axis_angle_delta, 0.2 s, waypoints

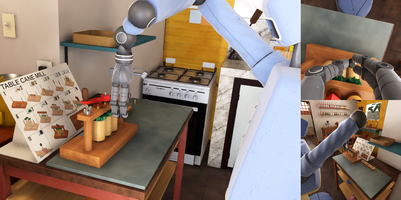R 573 169 177, -1 3 -100, -35 94 3, 7, tips 0 -16 176, 15 12 178, -15 16 178. Base. Camera -29 1018 573, 47 -82 -32, -85 -52 6

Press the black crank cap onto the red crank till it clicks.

position: 2.1 -0.4 4.8; rotation: -0.99 -0.10 0.04 0.2; gripper: 0.0; thumb: 0.0 1.1 -0.5; index: 0.0 -0.7 -0.3; middle: 0.0 -1.1 -0.4
base: 0.0 0.0 0.0
